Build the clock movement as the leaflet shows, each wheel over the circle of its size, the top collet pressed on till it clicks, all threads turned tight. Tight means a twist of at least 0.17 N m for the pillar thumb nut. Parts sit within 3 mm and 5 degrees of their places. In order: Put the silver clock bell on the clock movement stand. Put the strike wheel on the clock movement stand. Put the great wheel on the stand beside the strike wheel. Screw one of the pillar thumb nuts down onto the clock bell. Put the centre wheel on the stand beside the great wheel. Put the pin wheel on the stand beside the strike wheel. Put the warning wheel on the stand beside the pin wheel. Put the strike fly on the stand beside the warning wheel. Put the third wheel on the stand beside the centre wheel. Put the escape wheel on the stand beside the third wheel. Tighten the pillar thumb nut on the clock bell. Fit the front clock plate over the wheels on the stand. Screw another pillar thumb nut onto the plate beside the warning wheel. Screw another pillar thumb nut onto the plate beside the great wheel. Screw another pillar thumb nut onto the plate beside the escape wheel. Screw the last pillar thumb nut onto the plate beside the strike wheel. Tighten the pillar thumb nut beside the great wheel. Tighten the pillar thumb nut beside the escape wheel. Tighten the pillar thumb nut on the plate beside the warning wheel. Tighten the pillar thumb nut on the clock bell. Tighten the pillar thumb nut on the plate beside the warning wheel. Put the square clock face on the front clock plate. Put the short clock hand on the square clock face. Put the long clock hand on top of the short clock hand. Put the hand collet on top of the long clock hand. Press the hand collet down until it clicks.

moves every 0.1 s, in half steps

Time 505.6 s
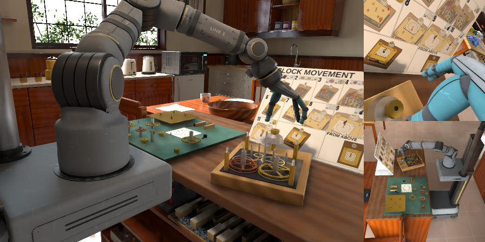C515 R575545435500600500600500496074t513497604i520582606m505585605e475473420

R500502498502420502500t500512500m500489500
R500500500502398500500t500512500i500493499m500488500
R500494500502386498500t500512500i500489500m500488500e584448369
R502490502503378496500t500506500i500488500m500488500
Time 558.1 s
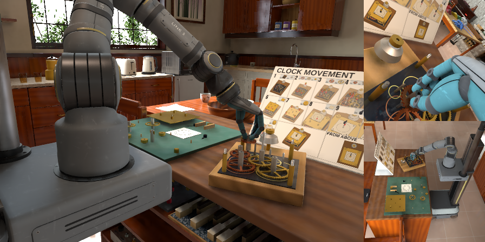C515 R546553421508600505598494479005t513530605i521547606m506546605e455461411

R500514500
R500514500
R500516498
R502516498
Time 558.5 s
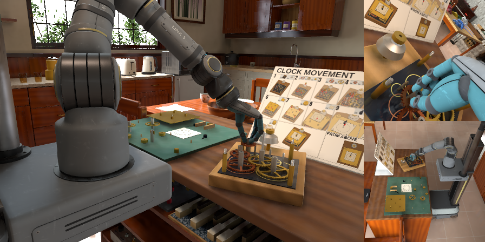C515 R546556421508600505597494479005t513530605i521547606m506546605e456462412

R502516500
R502514500
R502514500
R500512498
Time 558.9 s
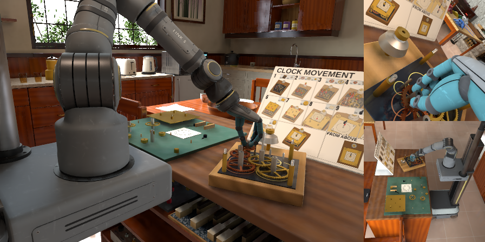C515 R546558421508600505598494479005t513530605i521547606m506546605e457463413

hold
hold
Rt502510497
R502502500i498493498
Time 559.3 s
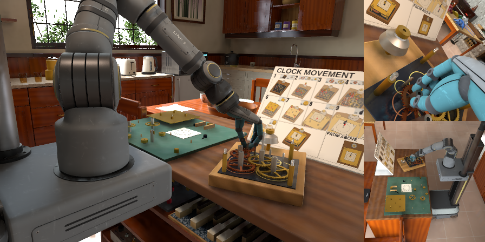C515 R546559420508600505598493479005t513530605i521548606m506546605e457464414

Rt502511497
Rt501507498i499495498m500498499
Rt500501500i500499500m500499500
Rt500499500i500501500m500501500
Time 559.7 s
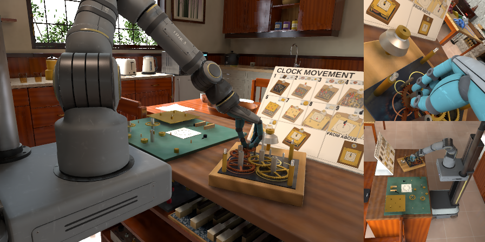C515 R546559421508600505598494479005t512530605i521548606m506547605e457464414

Rt501498500i499502500m500502500
Rt501498500m500502500
Rt501497500i500503500m500503500
Rt501494500i500506499m500506500
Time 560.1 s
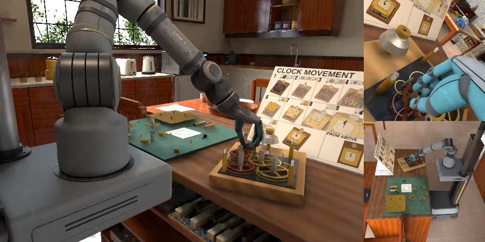C515 R546559421508600505598494479009t512528605i521550607m506549605e457464414

Rt501495499i500505499m500504500
Ri499502499
Rt500497499
R500494500t500499500
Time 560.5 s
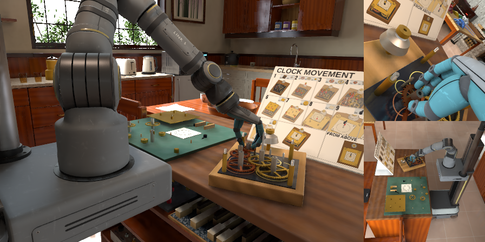C515 R546559421508600505598494479018t513523604i520554605m506553605e457464414

R500476500t500502500i500499500
R495454503500498500500
R480426515498492500500
R453418532498482500500
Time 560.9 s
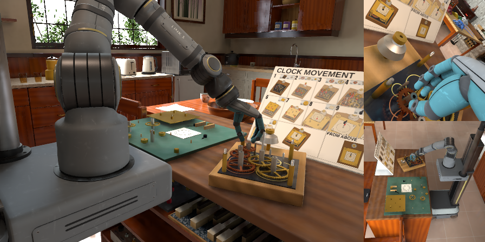C515 R545554421508600505598493480016t513525604i520553605m506553605e454461411

R417440557498468500500
R390474575498458502500
R374502587496452501500
R367516592496448501500
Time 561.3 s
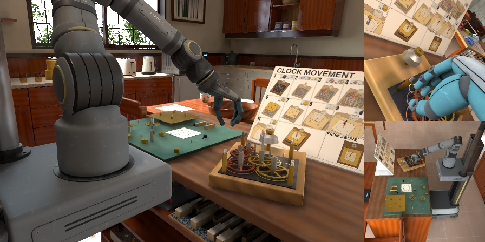C515 R531547432507600505600493499015t513525604i520553605m506553605e441458401

R366520592496448501500
R366520592496446501500
R366520592496448501500
R367518594496448501500
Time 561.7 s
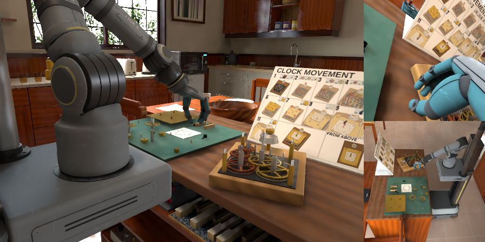C515 R509550446506600504596494528015t513525604i520553605m506553605e432459396

R365520594498448502500
R367520592498448502500e488500486
R372520589498448502500e499498494
R386520578498454502500
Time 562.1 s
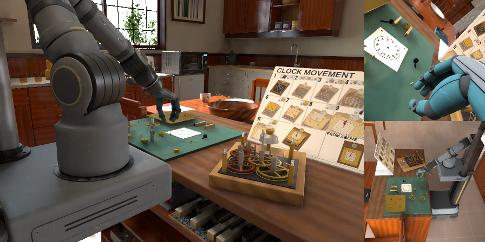C515 R490553459505600503586494551015t513525604i520553605m506553605e428460393

R415528558498466502500
R448534535498480502500
R477528517500490502500
hold
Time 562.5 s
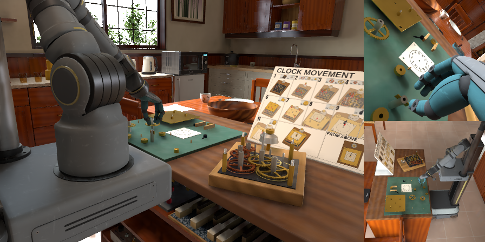C515 R476558469504600502575496566015t513525604i520553605m506553605e427461396

hold
hold
hold
R502510500t500497500i500503500m500504500
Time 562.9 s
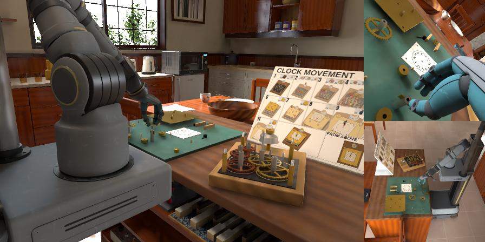C515 R476558469503600503575496566015t513525604i520553605m506553605e427462396

R504522501
R504532501
R504536501
R504534501
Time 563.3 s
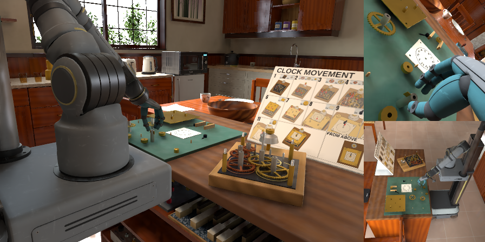C515 R476563469503600503575496566021t513523604i520556605m506556605e426464399

R504530501
R502520498
R502512498
R502504498
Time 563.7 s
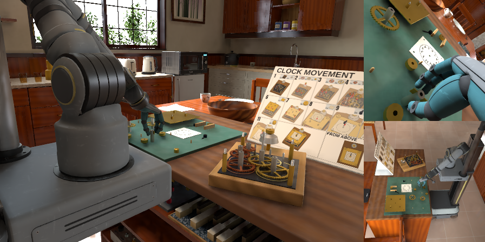C515 R476567469503600503575496566021t513523604i520556606m506557605e425466402

hold
hold
Rt500502500i500496500m500497500
Rt500504500i500494500m500495500
hold
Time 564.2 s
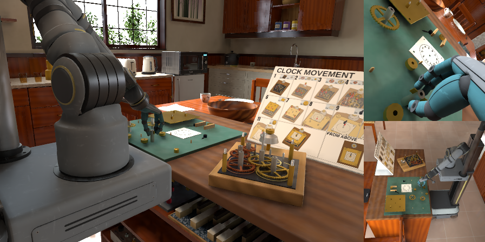C515 R476567469503600503575496566016t513525604i520552606m506553605e426466402

Rt500504500i500494500m500495500
Rt500503500i500494500m500495500
Rt500503500i500494500m500495500
Rt500499500i500497499m500495500
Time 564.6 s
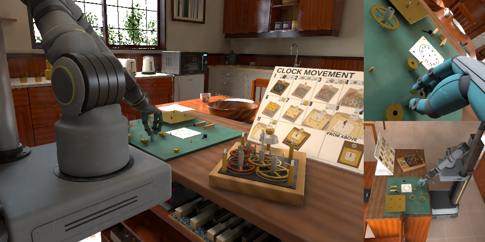C515 R476567469503600503575496566008t513527604i521547606m506548605e426466402

Ri499499499m500495500
Rm500495500
Rt500505499i499497499m500499499
Rt501509498i499494499m499499499
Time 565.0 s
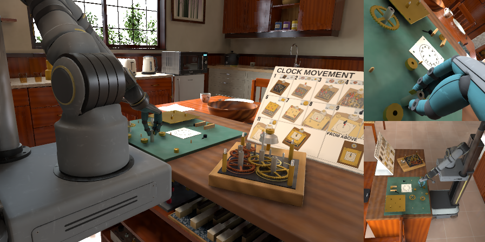C515 R476567469503600503575496566007t513526604i520547605m506545605e426466402

Rt500508498i499495499m499501499
Rm500499499
hold
Rt501505499m500498499
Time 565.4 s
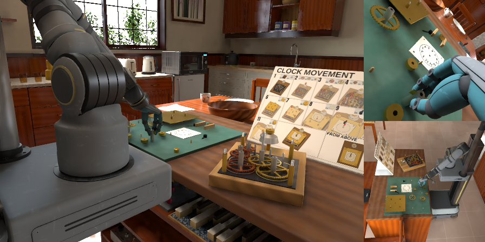C515 R476567469503600503575496566006t512528604i520546606m506546605e426466402

hold
hold
R502478500
R504454499
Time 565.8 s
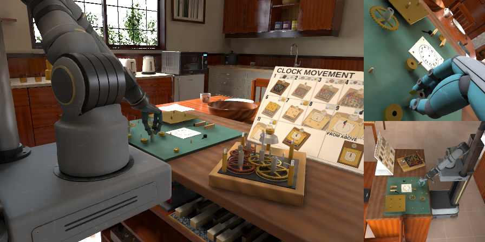C515 R476565469503600503575496566006t512527604i520546606m505546605e426466402

R519418495500504500500
R540398488500512500500
R581406473500524500500t502507498m500498499
R619428463500536500500t502508498i499495498
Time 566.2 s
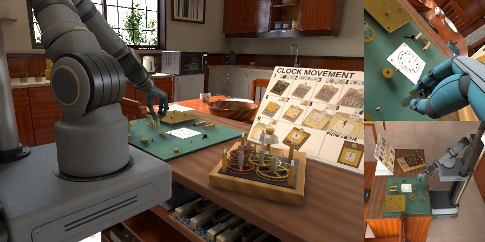C515 R483551467503600503579495561006t512527604i520546606m505545605e430459394

R646456452500546500500t502509498m500497499
R661472450498550500500
R663482449498550500500
R665484449500550500500i499494498
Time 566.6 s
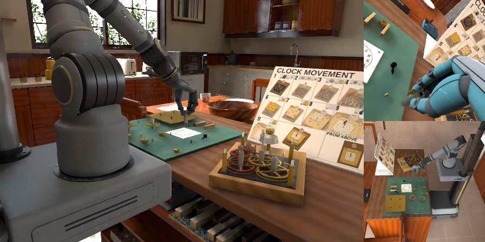C515 R505546460504600502591496541006t512528604i520546606m505545605e437457397

R665484447500550500500
R665484447500550500500
R661486448500550500500
R651488451500546498500
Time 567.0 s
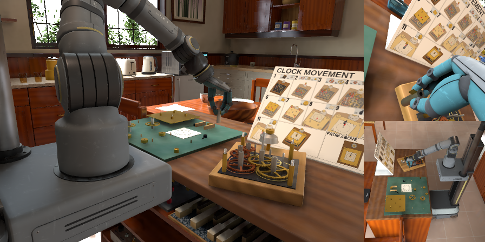C515 R534544452503600500599497511006t512528604i521546606m505545605e448459406

R625490459500540498500
R595492469500530498500
R557494480
hold
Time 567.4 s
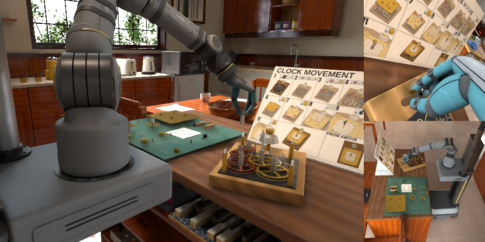C515 R548543447504600500600496495006t512528604i521546606m505545605e457463413

hold
hold
hold
B500501500
B498508500
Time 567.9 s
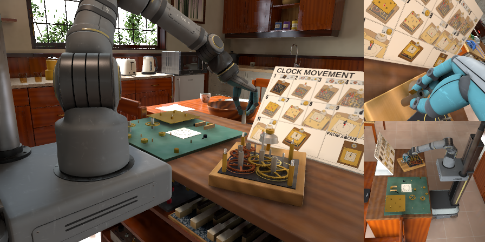C515 R549543447504600500600496495006t512528604i521546606m505545605e457463413

B495520500
B491535499
R495498503 B489547499
B487556499
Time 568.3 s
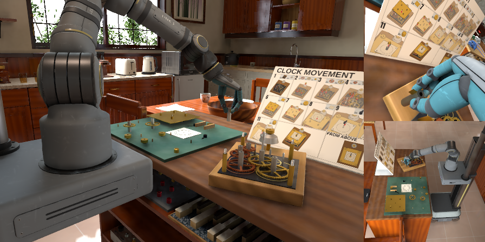C515 R536543455504600500600496495006t512528604i521546606m505545605e447463420

B486561499
B485561499
B486556499
B488548499
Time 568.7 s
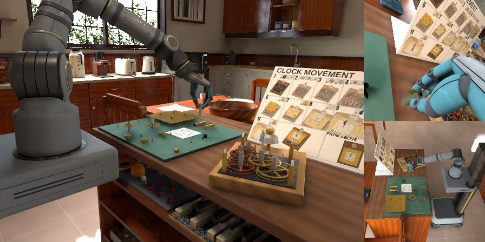C515 R515542469505600500600495495006t512528604i521546606m505545605e426463434

B492536499
B495522500
hold
hold
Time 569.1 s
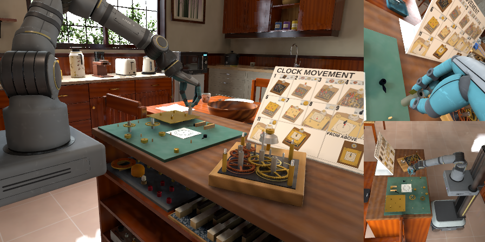C515 R509543473505600500600495495006t512528604i521546606m505545605e418463440

hold
hold
hold
hold
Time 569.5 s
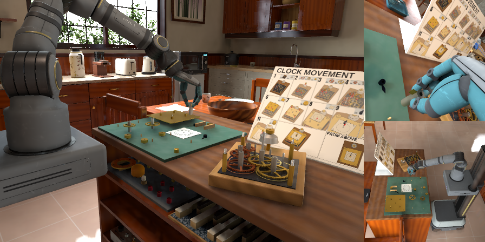C515 R509543473504600500600496495006t512528604i521546606m505545605e418463440

hold
R514498484500506500500
R531494466500516500500
R557490435500530500500
R579486412500540500500
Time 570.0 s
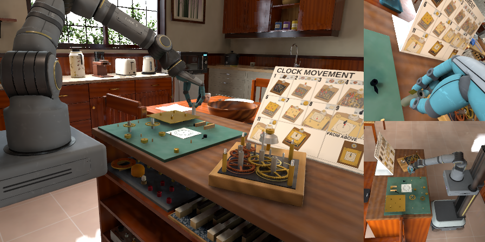C515 R513542469504600499599495488006t512528604i521546606m505545605e419464441

R598484392500550500500
R608482380500554500500
R612480374500558500500
R613480372500558500500
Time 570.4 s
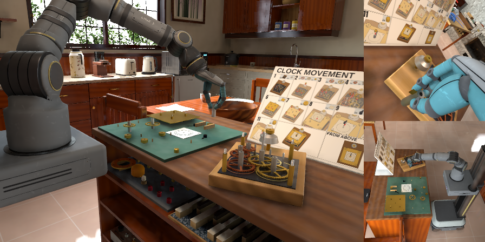C515 R527540454504600498593496465006t512528604i521546606m505545605e430467443

R613480372500558500500
R610488374500558500500
R599516386500552498500
R579550408500542498500
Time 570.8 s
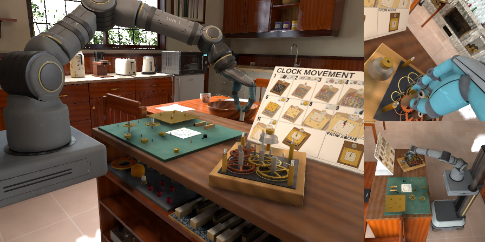C515 R546537432503600497575496434006t512528604i521546606m505545605e447474443

R551570440500526498500
R527570467
R510548487
R503526496500502500500
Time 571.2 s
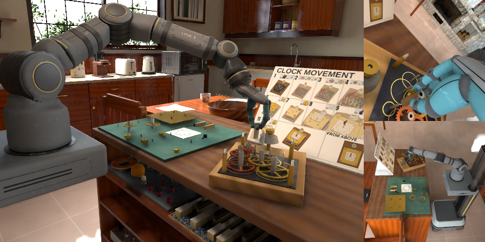C515 R553548424503600497567496426006t512528604i521546606m505545605e455482443

hold
hold
hold
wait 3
R500504498500500498500
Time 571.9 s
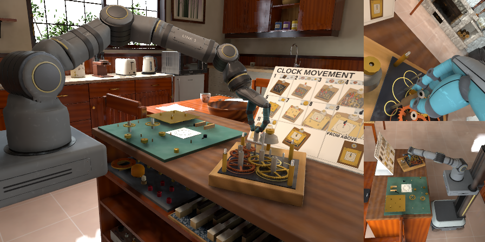C515 R553549424503600497567496426006t512528604i521546606m505545605e456483443

R500508498503500496500
R498512498
R498514498503500496500
R498514498503500496500
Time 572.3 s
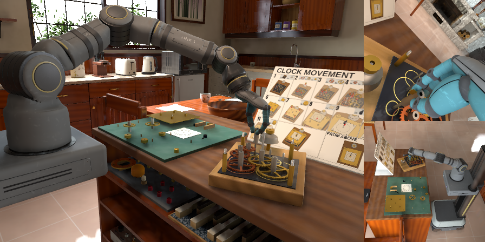C515 R552551424504600498567496426006t512528604i521546606m505545605e455483443

R500514498t503508498
R500514498
R500516498
R500516500
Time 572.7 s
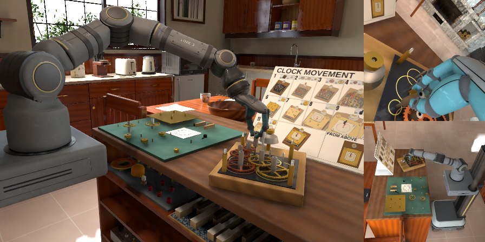C515 R552553424506600499567495426006t513528605i521546606m505545605e455484444

R500516500
R500516500
R500516498
R500514498
